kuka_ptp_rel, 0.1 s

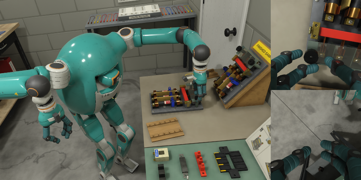R joints 105 121 -66 126 116 -95 -60, 330 -405 173, 0 0 -100, -5 100 0, 17, tips 0 -17 145, 12 16 146, -12 16 147. L joints 101 60 -62 87 91 -98 10, 563 204 78, -1 1 -100, -77 64 1, 25, tips 0 25 146, 12 -32 147, -12 -2 138. Torso joints 410. Base. Camera 964 -595 772, -59 56 -59, 74 66 -11

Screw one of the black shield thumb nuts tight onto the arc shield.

R: PTP_REL {A1 0.09, A2 0.03, A3 0.15, A4 0.21, A5 0.08, A6 -0.10, A7 0.24}
R: GRIP(16.4)
L: PTP_REL {A1 -0.10, A2 0.21, A3 0.07, A4 0.25, A5 0.04, A6 0.06, A7 0.02}
L: GRIP(48.9)
L: SET_index({index_x 0.0, index_y 1.7, index_z 0.2})
L: SET_middle({middle_x 0.0, middle_y -6.6, middle_z 0.0})
SET_base({forward 0.0, left 0.0, turn_left -0.05})
